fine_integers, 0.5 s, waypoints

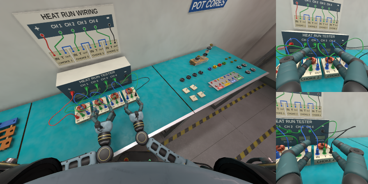R 435 36 109, 96 27 3, 26 -96 3, 55, tips 19 -36 131, 19 35 131, -19 35 131, -19 -35 131. L 363 197 154, 97 26 2, 26 -96 6, 59, tips 18 38 131, 19 -38 131, -19 -38 131, -19 38 131. Base. Head 0 53. Camera 125 1 629, 61 0 -80, 0 -100 0
43521,3616,10883,-20512,-3082,-21259,5549,1854,-3638,13131,1857,3531,13111,-1857,3525,13130,-1857,-3529,13130,36260,19730,15414,-20805,-3405,-21317,5943,1840,3792,13104,1857,-3771,13135,-1857,-3753,13122,-1857,3769,13132,0,0,0,-8,9203

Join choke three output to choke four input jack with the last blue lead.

43265,3248,11277,-20507,-3102,-21336,6027,1854,-3825,13120,1857,3833,13095,-1857,3821,13114,-1857,-3851,13113,36123,19736,15498,-20774,-3420,-21319,5989,1841,3815,13105,1857,-3764,13112,-1857,-3790,13123,-1857,3808,13133,1,0,1,-24,9195
